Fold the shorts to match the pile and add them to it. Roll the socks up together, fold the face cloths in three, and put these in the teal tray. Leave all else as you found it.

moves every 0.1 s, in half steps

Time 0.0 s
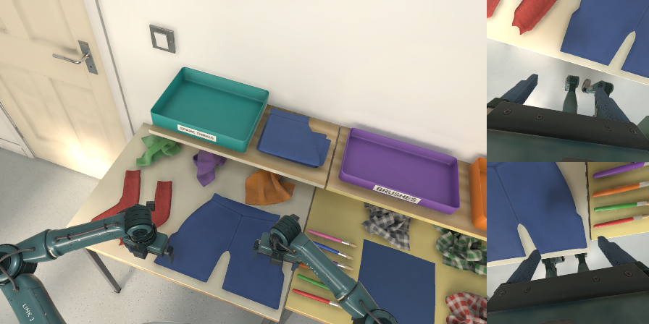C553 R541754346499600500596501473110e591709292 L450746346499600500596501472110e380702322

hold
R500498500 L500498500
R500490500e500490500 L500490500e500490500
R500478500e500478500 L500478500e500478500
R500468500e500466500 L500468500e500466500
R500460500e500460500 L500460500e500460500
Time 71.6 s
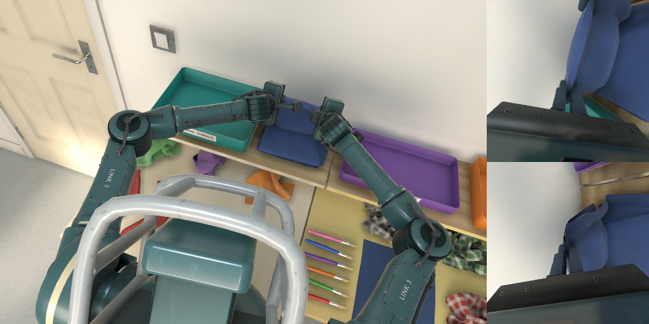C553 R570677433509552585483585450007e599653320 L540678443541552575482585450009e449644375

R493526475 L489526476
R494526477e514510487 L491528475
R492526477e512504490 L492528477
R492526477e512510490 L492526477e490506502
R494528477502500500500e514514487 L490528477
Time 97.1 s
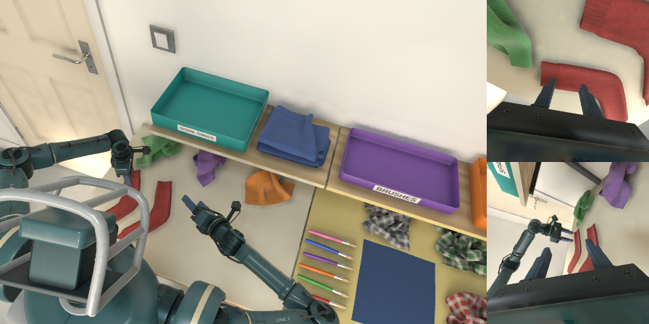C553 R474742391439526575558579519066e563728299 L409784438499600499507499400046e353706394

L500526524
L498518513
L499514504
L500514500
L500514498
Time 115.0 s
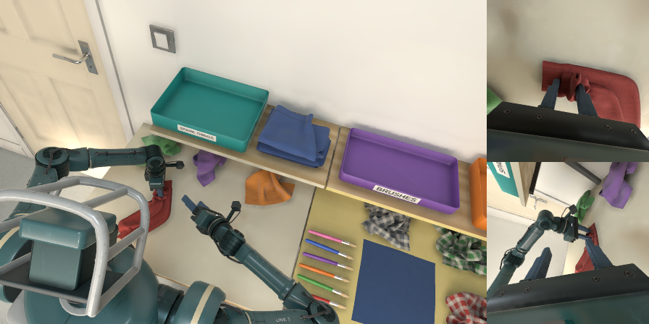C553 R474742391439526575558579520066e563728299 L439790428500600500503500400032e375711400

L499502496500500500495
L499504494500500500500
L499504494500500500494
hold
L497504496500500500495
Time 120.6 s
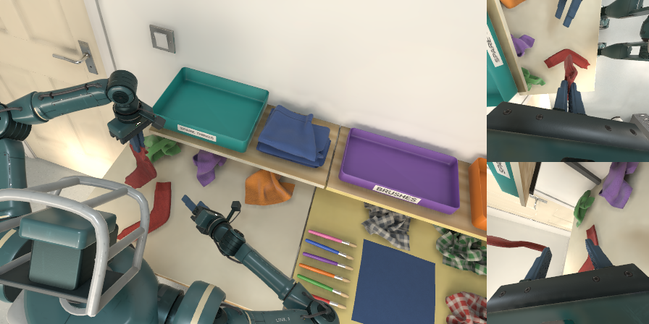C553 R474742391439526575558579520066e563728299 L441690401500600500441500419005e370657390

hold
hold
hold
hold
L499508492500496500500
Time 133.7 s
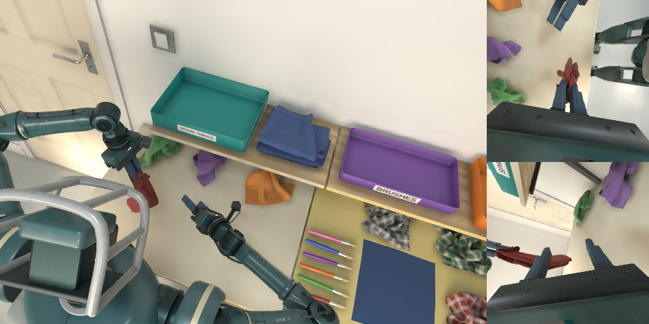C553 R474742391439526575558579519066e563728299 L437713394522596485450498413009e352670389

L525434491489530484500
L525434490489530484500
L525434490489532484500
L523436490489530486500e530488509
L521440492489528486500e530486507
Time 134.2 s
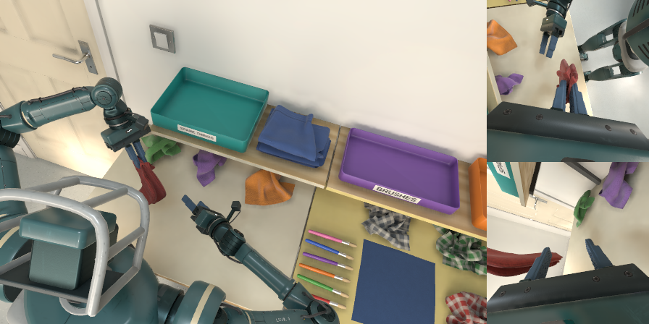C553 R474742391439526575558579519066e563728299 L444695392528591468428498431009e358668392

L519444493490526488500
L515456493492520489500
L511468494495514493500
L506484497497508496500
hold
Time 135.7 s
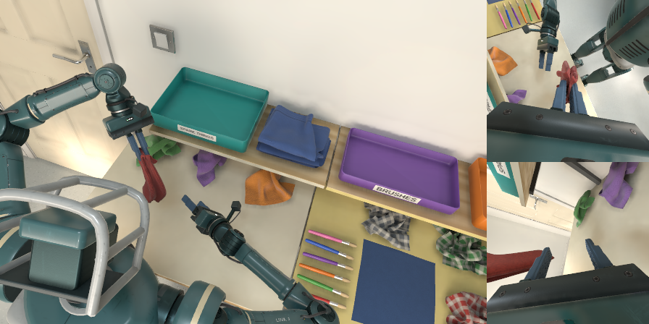C553 R474742391439526575558579519066e563728299 L447687390529587459419500441009e364667393

hold
R498500500498500502500
R495500497493500507500
R491502494486500515500
R486502490480502524500
R481504487471502534500
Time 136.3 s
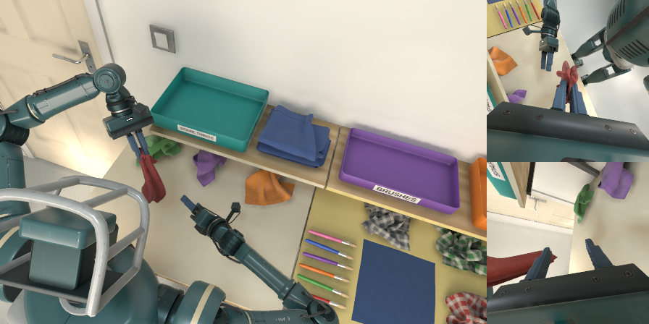C553 R473743390437526573549586512066e562729299 L447687390529587459419500441009e364667393

R476502482463502543500
R472502479454504551500e498504502
R468498477445504558500
R467494475439504566500
R467492475429506572500
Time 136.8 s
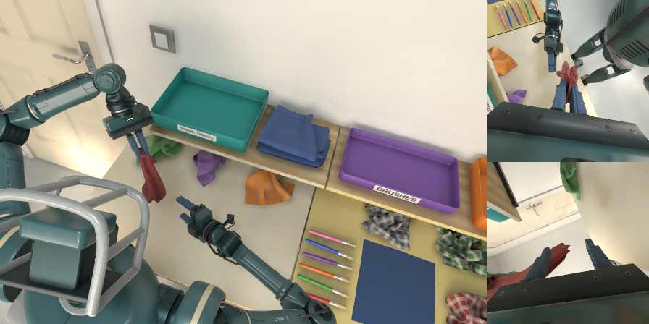C553 R465742385427523564502595468066e561731300 L447687390529587459419500441009e364667393

R465488474422506577500e494510503
R465484476417506580500e495506505
R470480479411506583500
R473478483406506586500
R475476486400504587500e492514503
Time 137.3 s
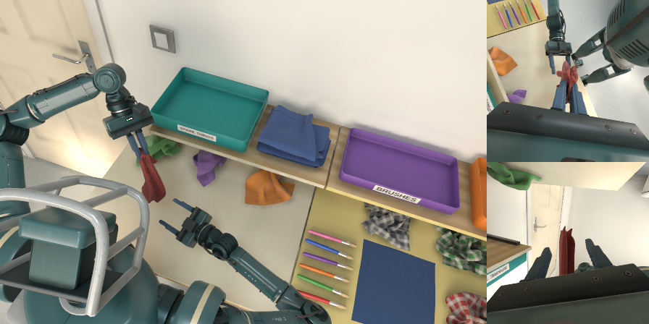C553 R457738379417509555448524418066e559735300 L447686390529587459419500441009e364666393

R480474489396504588500e495508507
R485476495395504586500e495508505
R487480498393502586500e490514502
R492486503393502586500
R495490507393502584500
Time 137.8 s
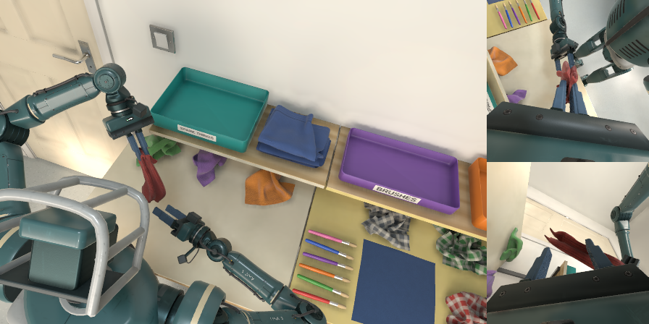C553 R453732378417495556474415454066e557738301 L447686390529587459419500441009e364667393

R498494511395500582500
R500500510398500577500
R500506510404500574500
R499510508409500569500
R499514508414500564500
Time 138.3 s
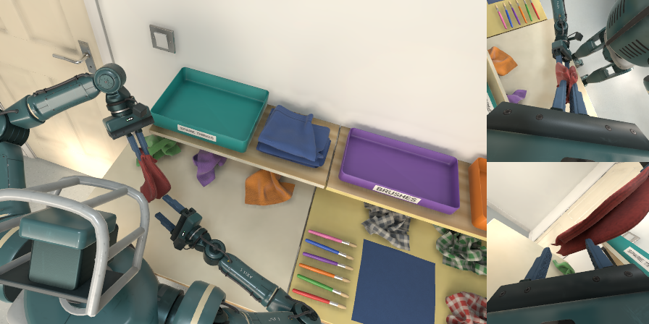C553 R453733381423492563542418540066e555741301 L447687390529587459419500441009e364667393

R497516507423500558500
R497516507430500551500
R497518505437500546500
R498516500448500538500
R498514500457500530500
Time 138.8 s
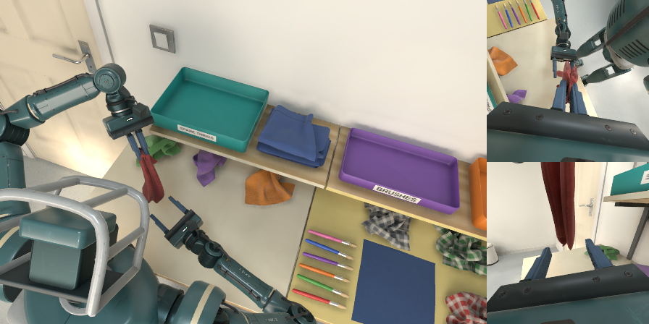C553 R452738382426497567566482573066e553744300 L447687390529587459419500441009e364667393

R498510500466500524500
R496508501477500516500e501500504
R498504500487500508500e501498504
hold
hold
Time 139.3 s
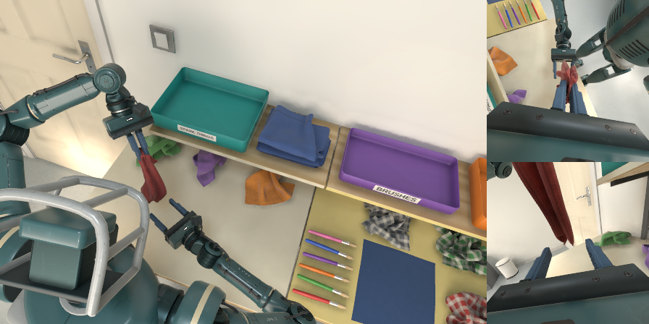C553 R452739382426500567567505574066e552744301 L447686390529587459419500441009e364667393

hold
hold
hold
hold
hold
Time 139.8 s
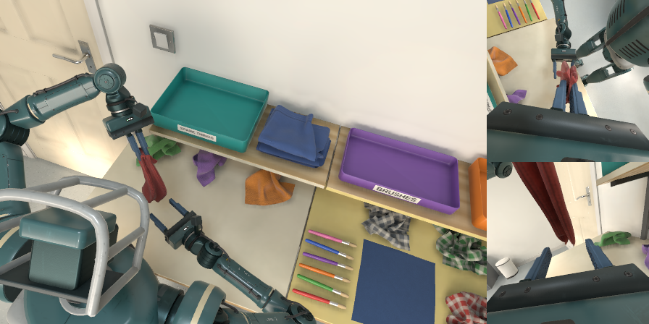C553 R452739382426500567567505574066e552744301 L447687390529587459419500441009e364667393

hold
R500500500497502505500
R500500498492502510500
R498502498487500517500
R498502498483498519500
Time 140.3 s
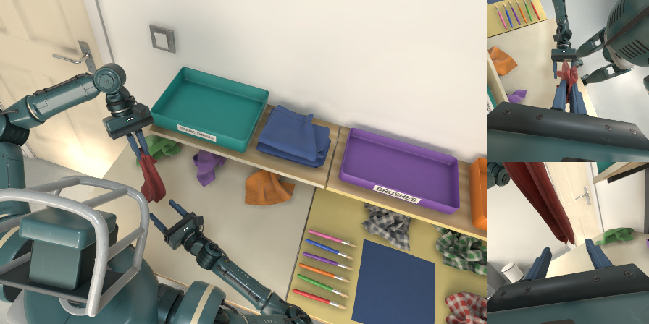C553 R452740382427499568567516573066e551746299 L447687390529587459419500441009e364667393

R500502498480498522500
R500500498478498524500
R498502500478498526500
R498502498478498526500
R498502498478498526500
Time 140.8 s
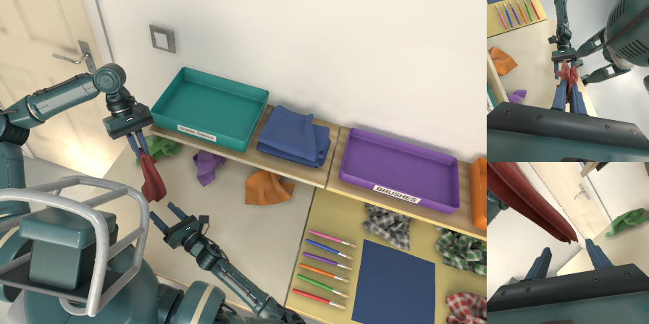C553 R451740381426495567558545568066e549749297 L447687390529587459419500441009e364667393

R498502498476498525500
R498502498476498525500
R500502498478496526500
R500502498478496526500
R498502498478496524500
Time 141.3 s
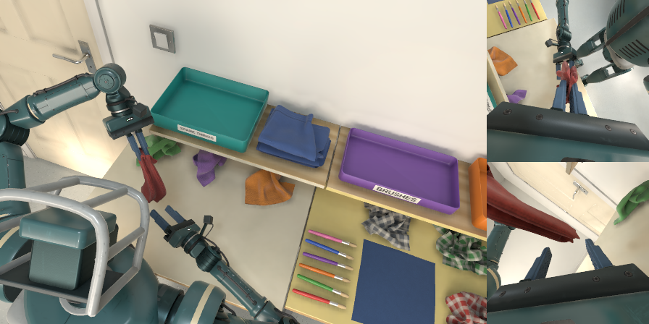C553 R451740381426491566543570557066e547752294 L447687390529587459419500441009e364667393

R498502498478496524500
R498502500478496526500
R498502498478496526500
R498502498476496525500
R500500498476496523500
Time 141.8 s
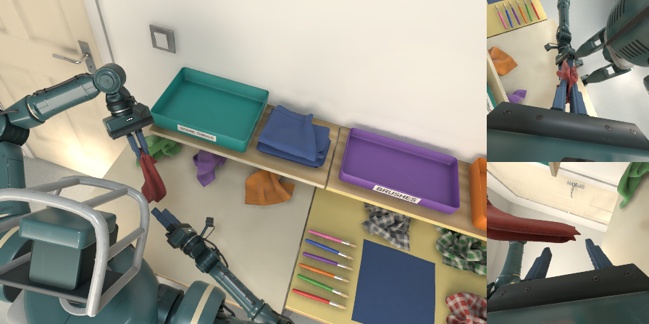C553 R450741381426488566522588541066e545753293 L447687390529587459419500441009e364667393

R500500500476496523500
R500500500476494523500
R500500500475494521500
R500500500475496521500
R500500500473496521500
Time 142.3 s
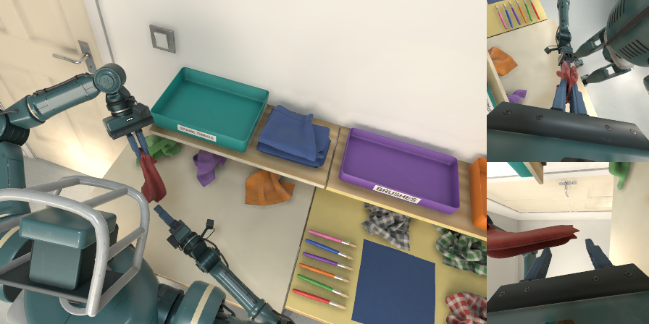C553 R450741380426488566501598520066e545753293 L447687390529587459419500441009e364667393

R500500500474496523500
R500500500476496523500
R500500500476496523500
R500500500475496521500
R500500500475496521500
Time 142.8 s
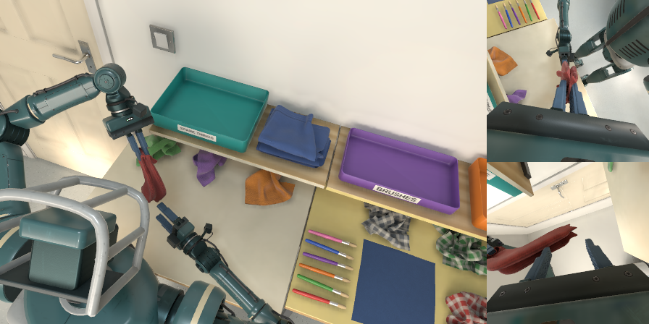C553 R450741380426488566481598496066e545753293 L447687390529587459419500441009e364667393

R500500500476496523500
R500500500474496523500
R500500500473496521500
R500500500475496521500
R500500500476496523500
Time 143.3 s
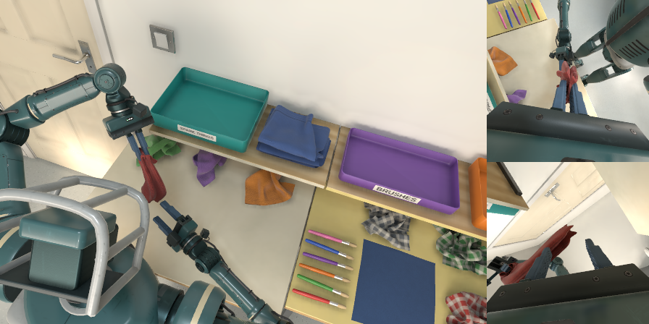C553 R450741380426488566462588473066e545754293 L447687390529587459419500441009e364667393

R500500500476496523500
R500500500476494523500
R500500500476494523500
R502502502475496521500
R500500502475496521500
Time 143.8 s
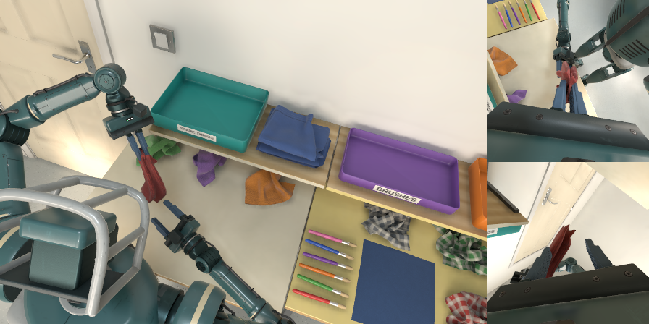C553 R450741381426488566447570453066e545753293 L447687390529587459419500441009e364667393

R500500500475496521500
R500500500473496521500
R500500500474496523500
R500498500476496523500
R500500500476496523500
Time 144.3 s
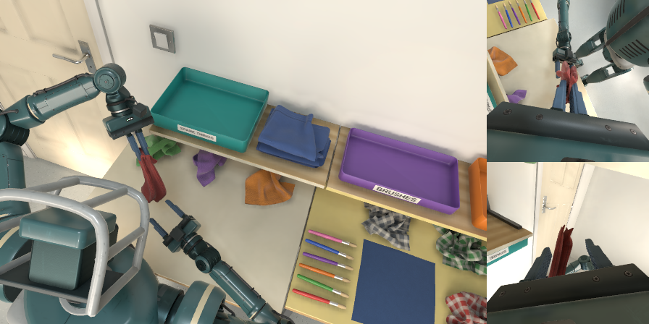C553 R450741381426488566437545437066e545753293 L447687390529587459419500441009e364667393

R500500500475496521500
R500502500475496521500
R500500500476496523500
R500500500476496523500
R500500500477496520500
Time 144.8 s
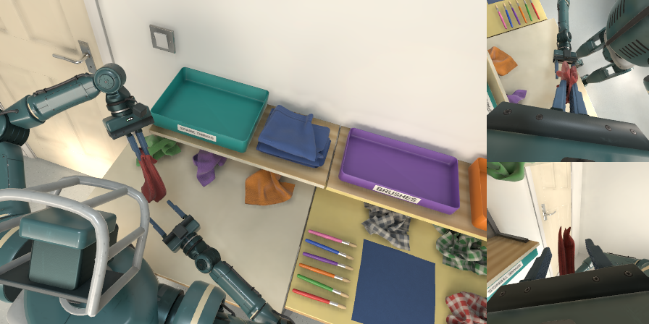C553 R450741380426487566433515427066e545753293 L447687390529587459419500441009e364667393

R500500500479496518500
R502500502482496513500
R500500500488498510500
R500500500
R500500500498500502500
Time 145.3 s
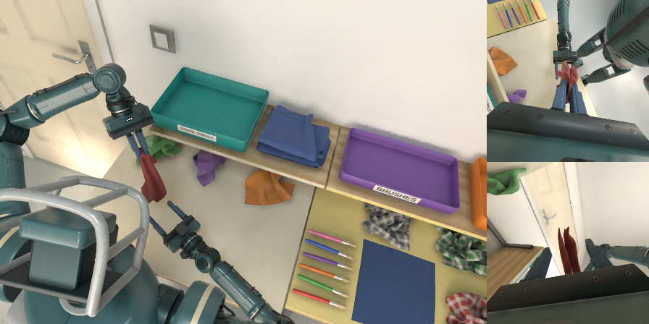C553 R450741381426487566434501425066e545753293 L447686390529587459419500441009e364667393

hold
hold
R496500503
R491498508500500502500
R486496513502500502500
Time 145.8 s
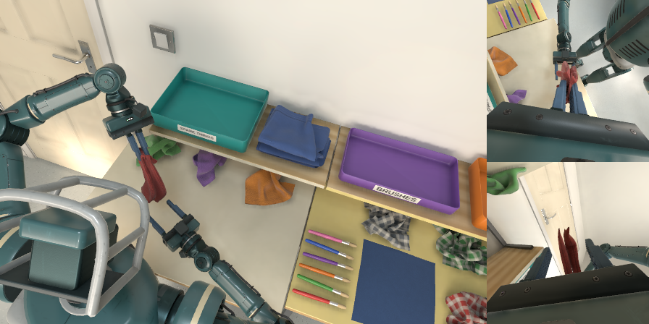C553 R449741382426487566434500425066e544754294 L447687390529587459419500441009e364667393

R483494517503500504500
R481492520503500504500
R481492520503500504500
R483494519503502504500
R483494519503502504500
